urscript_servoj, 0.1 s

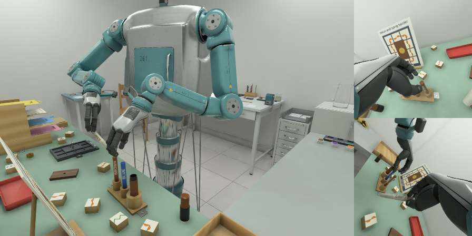R joints 28 49 -66 128 6 -42 38, 374 -80 180, 31 18 -93, 64 68 35, 8, tips 15 36 124, 22 57 126, 4 59 125. L joints 11 18 -39 119 -4 -80 64, 410 79 153, 8 -30 -95, -97 -24 -1, 28, tips 15 -25 125, 24 -68 125, 6 -69 125. Torso joints 436. Base. Camera 803 512 417, -83 -48 -28, -50 87 1
servoj([0.4908, 0.8568, -1.1491, 2.2340, 0.1063, -0.7417, 0.6604]) # right
rq_move(235) # right
set_thumb([0.015, 0.036, 0.124]) # right
set_index([0.022, 0.057, 0.126]) # right
set_middle([0.004, 0.059, 0.125]) # right
servoj([0.1868, 0.3074, -0.6826, 2.0820, -0.0705, -1.3924, 1.1175]) # left
rq_move(180) # left
set_thumb([0.015, -0.025, 0.125]) # left
set_index([0.024, -0.068, 0.125]) # left
set_middle([0.006, -0.069, 0.125]) # left
set_torso([0.436])
set_base([0.000, 0.000, 0.0000])

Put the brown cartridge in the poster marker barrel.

rq_move(255) # right
set_thumb([0.016, 0.046, 0.121]) # right
set_index([0.021, 0.049, 0.123]) # right
set_middle([0.004, 0.056, 0.123]) # right
servoj([0.1837, 0.3056, -0.6850, 2.0691, -0.0754, -1.3784, 1.1196]) # left
set_thumb([0.015, -0.026, 0.124]) # left
set_index([0.024, -0.069, 0.125]) # left
set_base([0.000, 0.000, 0.0001])
